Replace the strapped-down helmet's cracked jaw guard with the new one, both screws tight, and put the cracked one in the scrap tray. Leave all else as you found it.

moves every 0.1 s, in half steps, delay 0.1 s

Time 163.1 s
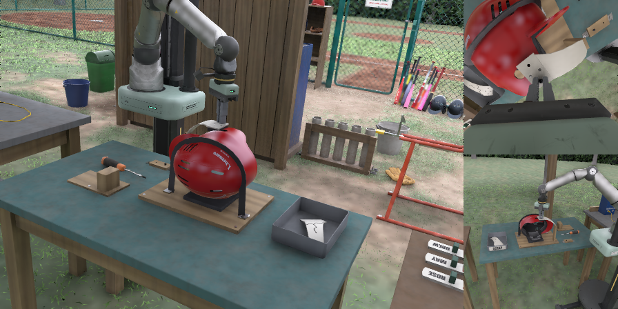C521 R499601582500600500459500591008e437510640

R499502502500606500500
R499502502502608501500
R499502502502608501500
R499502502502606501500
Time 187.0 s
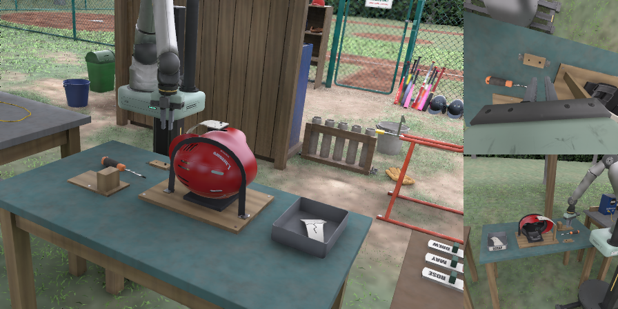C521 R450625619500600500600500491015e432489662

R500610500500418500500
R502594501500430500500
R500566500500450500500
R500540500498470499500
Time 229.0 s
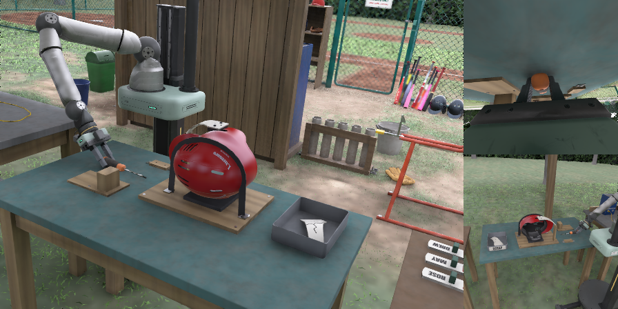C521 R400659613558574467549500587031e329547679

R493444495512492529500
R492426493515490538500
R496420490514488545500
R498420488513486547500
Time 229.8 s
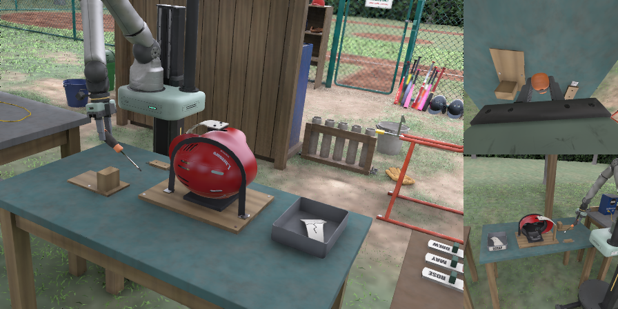C521 R399631609512598487531509595031e384494661

R516454493502482548500e626470508
R517460496500480548500e614482512
R522466500501478550500
R525472502500476552500
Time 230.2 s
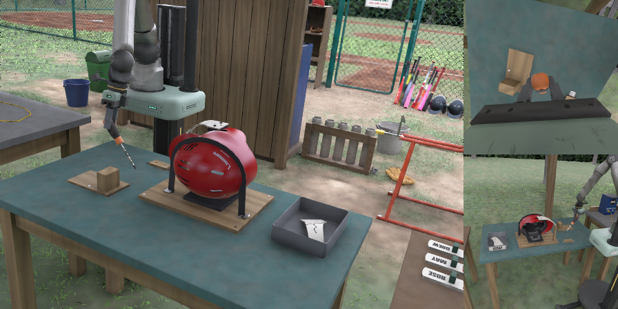C521 R402620608478597488512515598031e411487663

R532478500502476555500
R536482502502478555500
R540490503503478555500
R542498504508480555500
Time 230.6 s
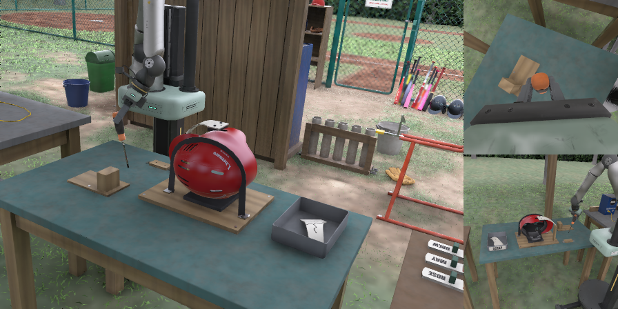C521 R409615608444581482489514598031e431489662

R540508503508484549500
R531516504506488537500
R518520503504492523500
R506520500503498510500
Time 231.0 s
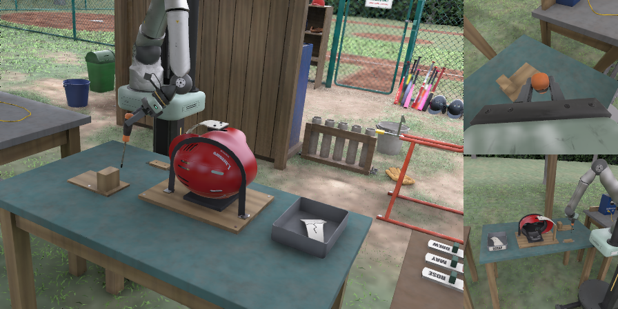C521 R417616609422558477473502596031e448499655

R499514502
R499506502
hold
hold
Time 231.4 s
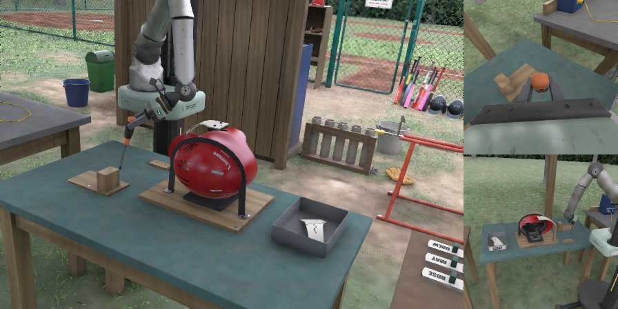C521 R418618609419554476472500596031e452503653

R498510499503500493505
R498514499505500487500
R500518500507500477500
R497516501509500467500
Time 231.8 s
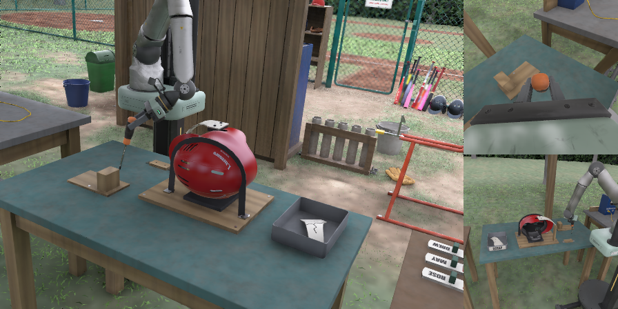C521 R419619609422558477472500596032e450502653

R496514500511500461500
R496514498512500460500
R498512499510500459500
R500512500510500459500
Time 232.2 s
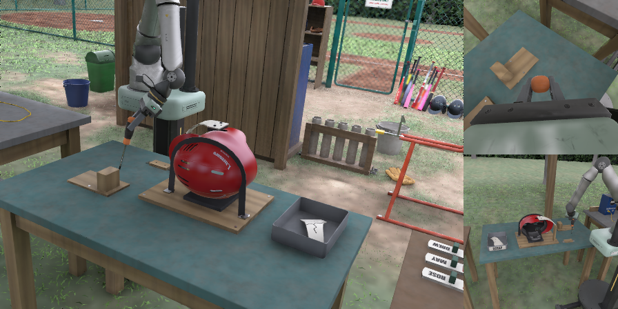C521 R419620609440578483472499596032e439495656

R500510500512500460500
R500510500512500460500
R500510500510500461500
R500508500509500463500
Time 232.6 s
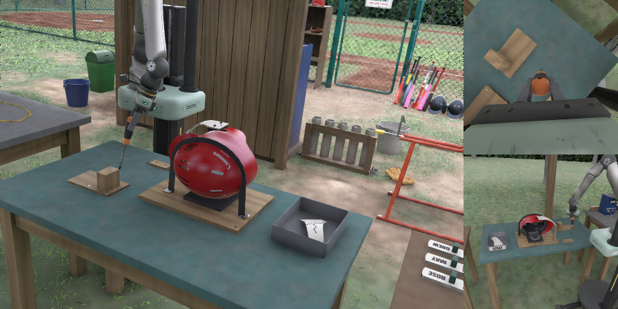C521 R419621609464593490472499596032e425490659

R500508500508500471500
R498508499505500483500
R500508500502500490500
hold
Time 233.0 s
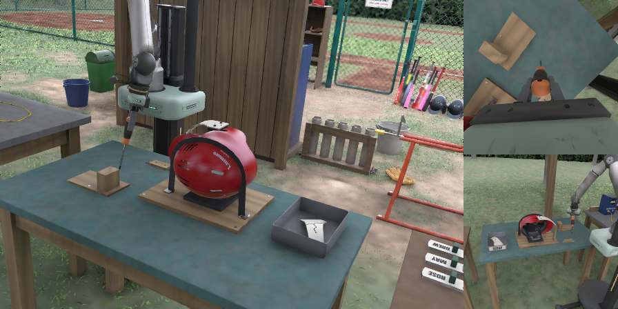C521 R419621609480598495472500596031e414489660

R498506499
hold
R501500498501498498490
R510470496503486499500
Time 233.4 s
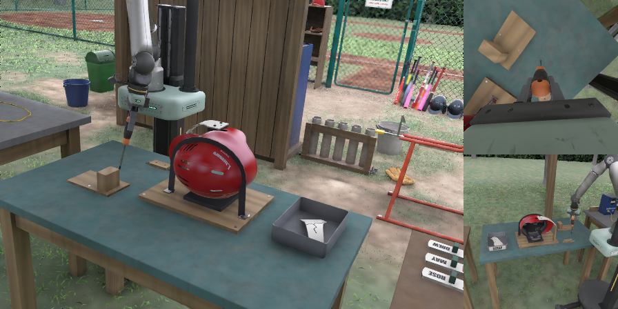C521 R419621609481598495472500596031e413489660

R523432492505470498500
R539408488510448497500
R555406481512430496500
R561404477513422495500
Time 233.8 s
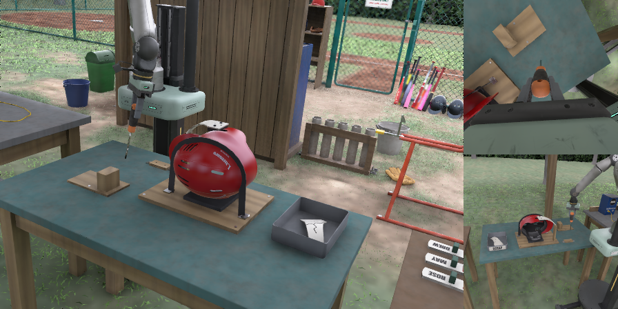C521 R426606607484599495445495583031e411485667

R562404480513420495500
R562404480510420496500
R562404480510420496500
R560404479509420495500
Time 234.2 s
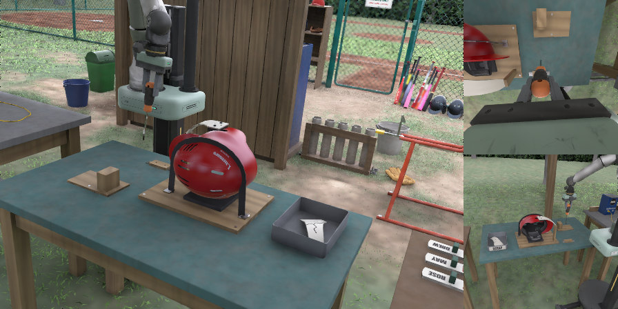C521 R440585602490599497407492536031e409482673

R560406479509420493500
R567412480507424494500
R570422477505432493500
R577436475504442495500
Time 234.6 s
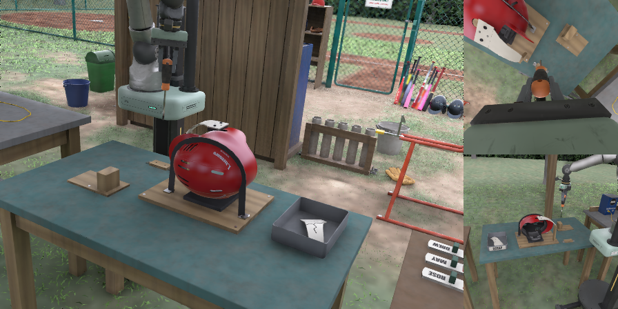C521 R452567598495600499401495485031e408482672

R583448471502452496500
R591464468502466496500
R598478466502476496500
R604490462499484497500
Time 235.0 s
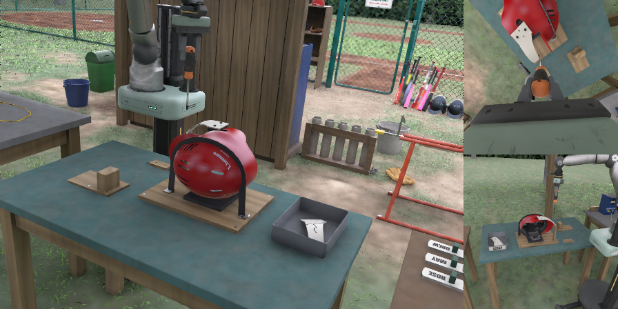C521 R473554591499600500414499448031e412488661

R608498464498490499500
R600508467500494500500
R583514471501496498500
R548510483
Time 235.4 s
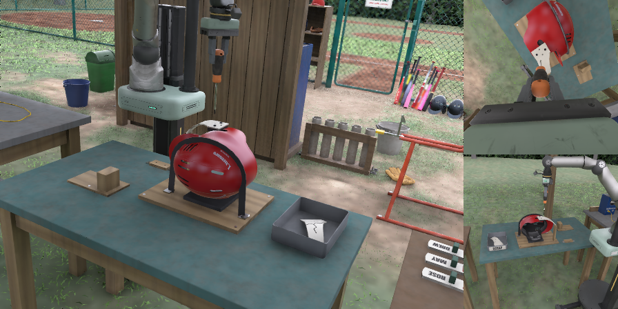C521 R495555584499600501419500442031e427500647

hold
hold
hold
hold
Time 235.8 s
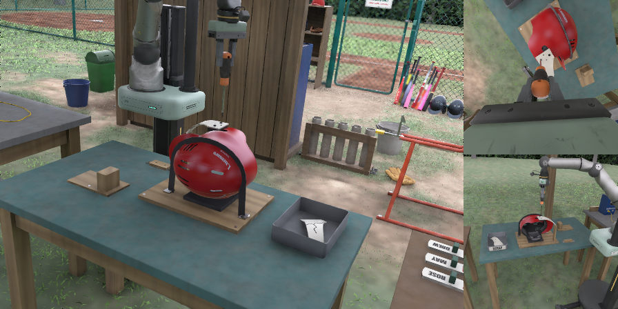C521 R499555582500600500419500441031e433504644

hold
hold
R498510504
R496518505
R496522505
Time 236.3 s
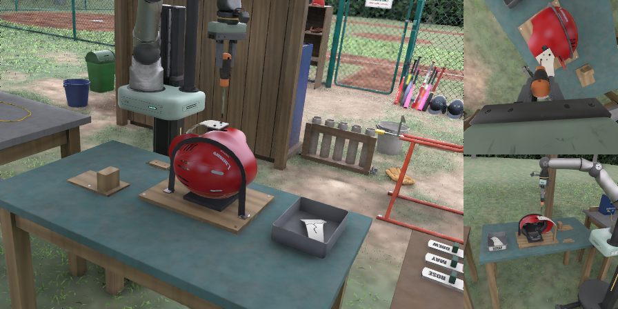C521 R498557583500600500419500441031e432504644

R497522501
R500518500
R501514498
R504512495
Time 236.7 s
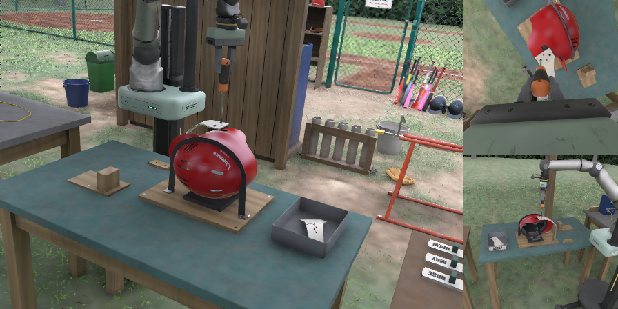C521 R498560583500600500419500441031e431504644

R507512492500506500500
R506512491500542500500
R502512494500582500500
R502512496498600499500
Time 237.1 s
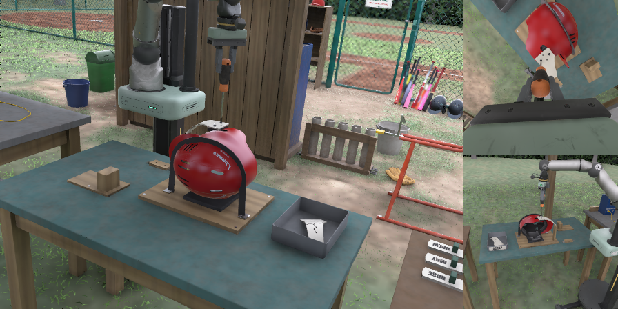C521 R499560582500600501408501460031e433505643

R502512496497604501500
R500512496499606502500
R500512496499604502500
R499514497499604502500
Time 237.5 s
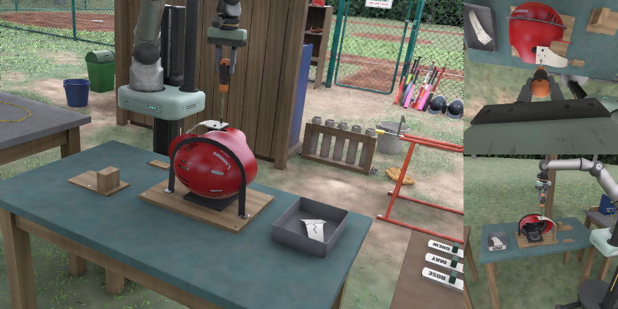C521 R499560582501600501407501537031e435502646

R499514497500606504500
R497514497501606503500
R496514498501600503500
R496514498501582503500
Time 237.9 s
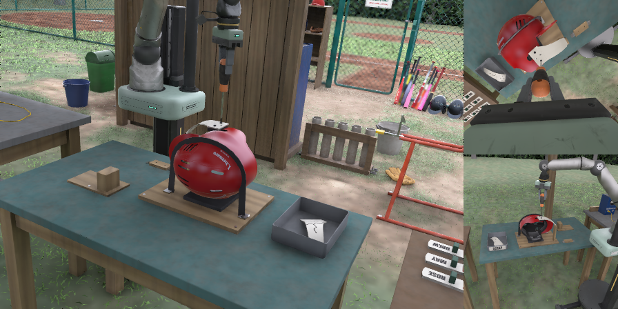C521 R499560582502600499460501592031e438500649

R498514499503562503500
R498514499503552503500
R497512501503548503500
R497512501503550503500
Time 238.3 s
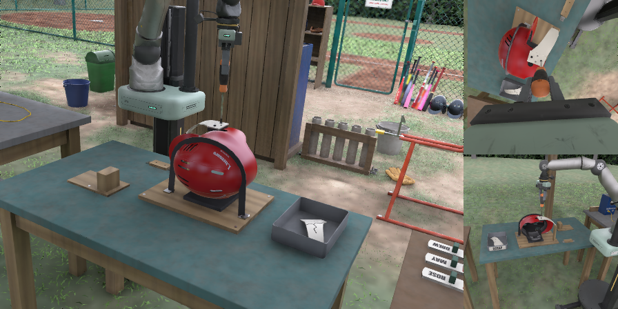C521 R499561582501600499505501600031e440499651

R497512501503550503500
R499512502503550503500
R497512501504550502500
R497512501504550502500
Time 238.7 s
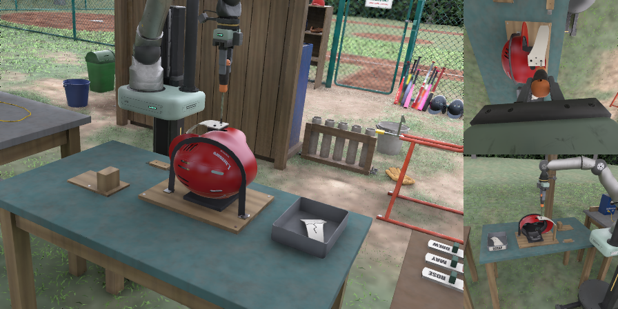C521 R499561581501600499541501591031e442499653

R499512502504552502500
R499512502504552502500
R499512502504552502500
R499512502504552502500
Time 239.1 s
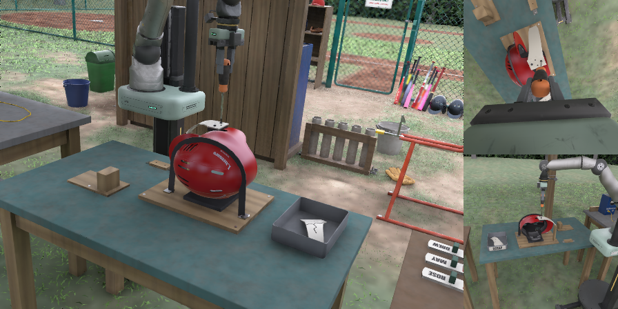C521 R499561581501600499571501570031e443498654

R499512502504550502500
R500512500502538501500
R500512500502526501500
R500512500502522501500
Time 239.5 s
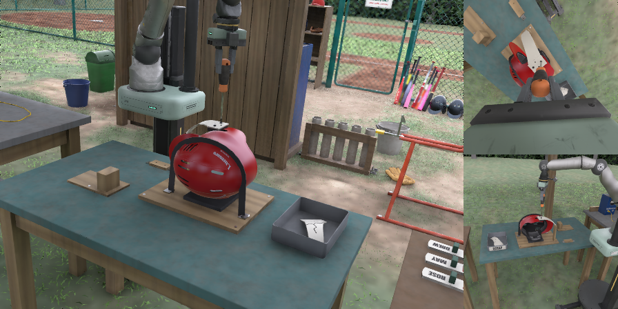C521 R499561582500600499588500547031e445498655

R500512500502522501500
R500512500502522501500
R500512500502520501500
R500512500502520501500
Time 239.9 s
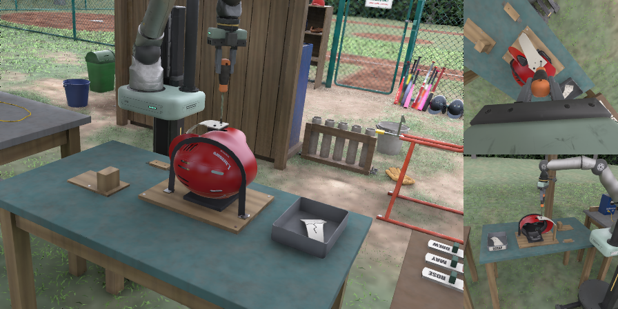C521 R499561582500600499593500535031e445498655

R500512500502522501500
R500512500502522501500
R500512500502522501500
R500512500502522501500
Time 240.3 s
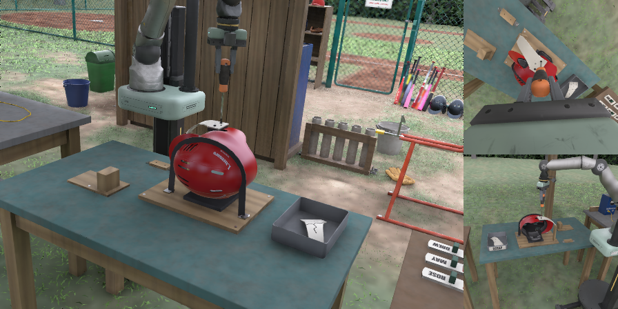C521 R499561582500600499597500524031e446498655

R500512500502524501500
R500512500502534501500
R500512500502544501500
R501500498500496500500
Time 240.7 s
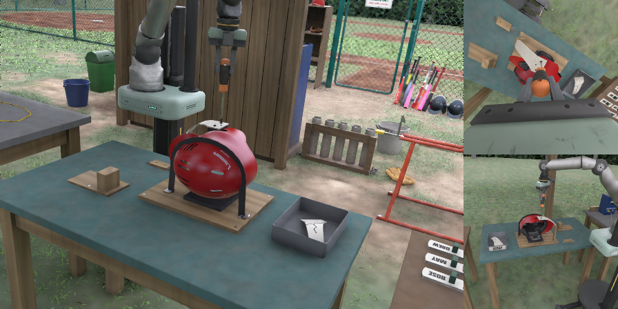C521 R499561582500600499600500505031e447498656

hold
hold
hold
hold
R500500500500506500500
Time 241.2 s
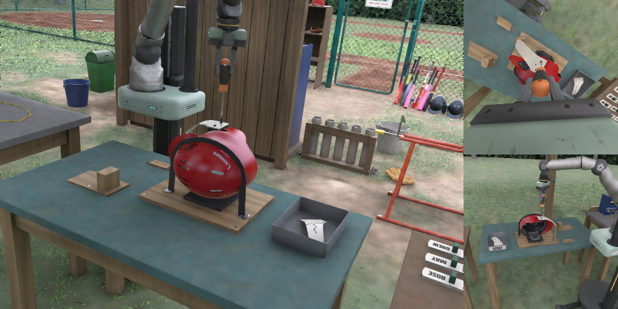C521 R499561582500600500599500511031e447498656

R500496500500514500500
R500490500
R500484500
R500488500
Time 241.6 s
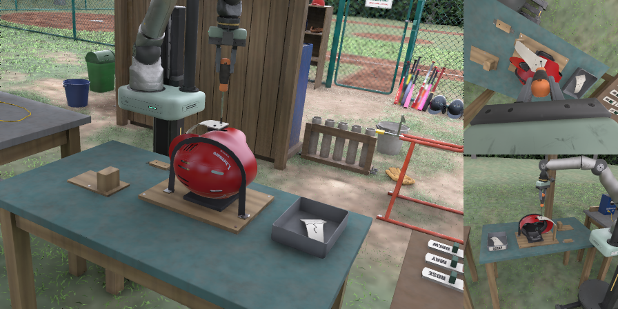C521 R499560582500600500600500505031e447498656

hold
hold
hold
R500494500500472500500
R500490500500440500500
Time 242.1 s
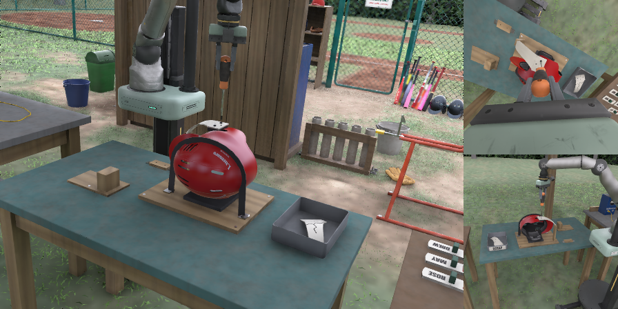C521 R499558582500600500600500505031e447498656

R500492500500420500500
R498494499500408500500
R497496497500402500500
R496496494500400500500
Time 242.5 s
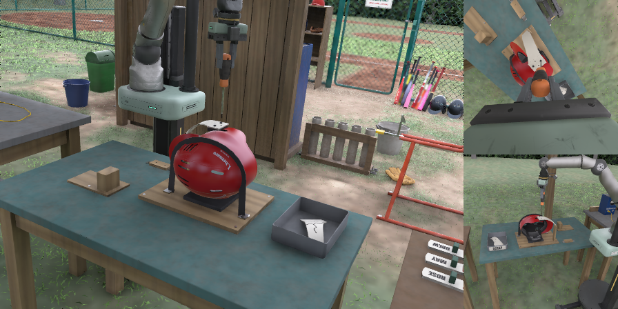C521 R499556582500600500582500558031e445498654

R497496492500400500500
R495494491498402499500
R494496489498402499500
R494498489500400500500
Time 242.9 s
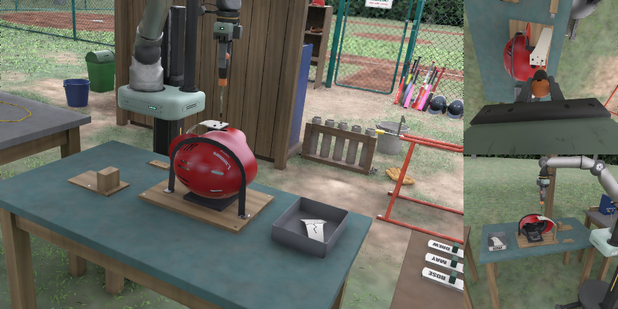C521 R498555580500600500520500598031e442500651

R496498490499400502500
R496496490499402502500
R495496491500402500500
R494496489500400500500
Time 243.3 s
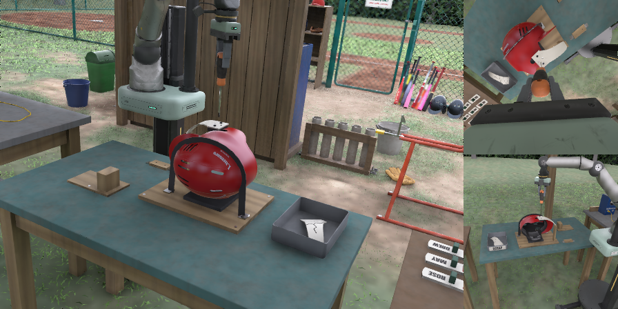C521 R497555578500600499447500585031e439502648

R494494489500400500500
R496496490500402500500
R494498489500402500500
R493498491498402499500
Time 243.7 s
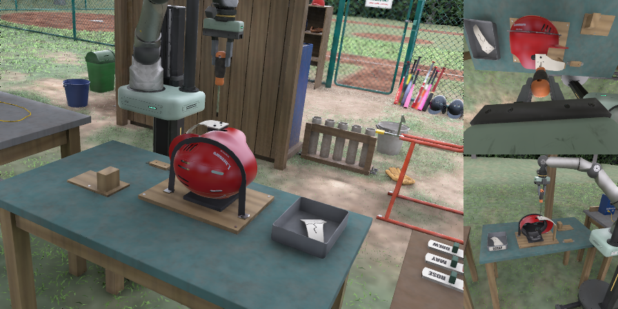C521 R495554575500600500403500525031e437505644

R495504491500408500500
R497510492500420500500
R498510495500452500500
hold
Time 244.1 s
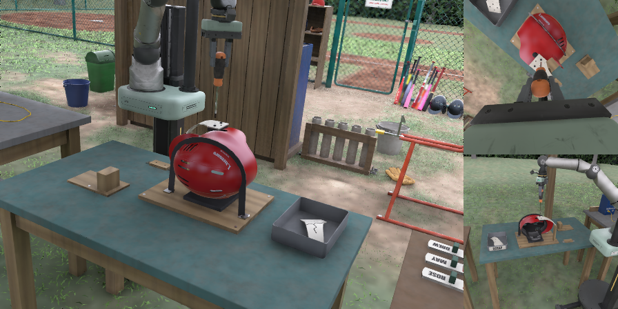C521 R494555573500600500409500458031e435508641

R502498501
hold
R500500500500500500500
hold
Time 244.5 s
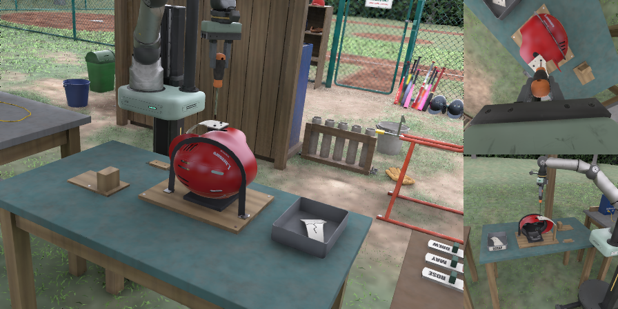C521 R494555573500600500412500452031e435508641

hold
R500508500
R500518500
R501522498
R501520498
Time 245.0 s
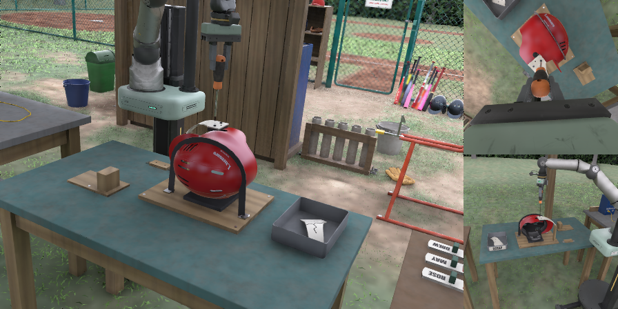C521 R494557573500600500412500452031e435508641

R498518499
R498514499500506500500
R500510500500544500500
R501512498502582501500
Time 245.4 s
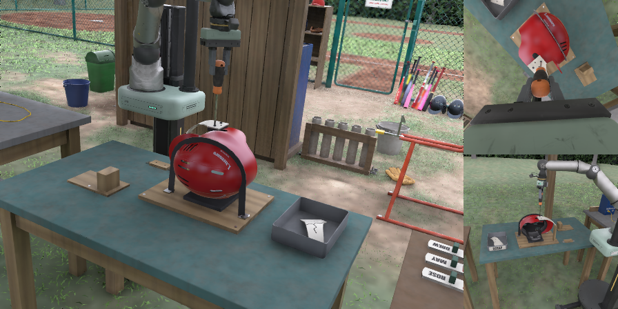C521 R494560573500600499411500454031e434508640

R501512498502600501500
R498512499500604500500
R498512499500604500500
R498512499502604501500
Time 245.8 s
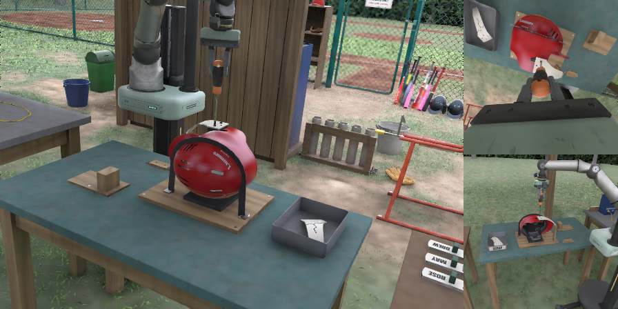C521 R494560573501600499402501521031e436506643

R501512498502604501500
R500512500502604501500
R500512500502604501500
R500512500502600501500
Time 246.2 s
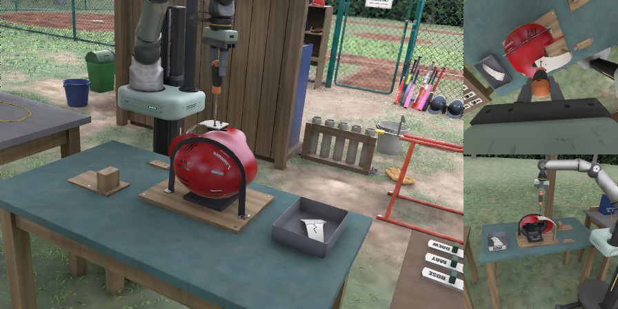C521 R494560573501600499445501584031e438504645

R500512500502582501500
R500512500502562501500
R500512500502554501500
R500512500501552503500
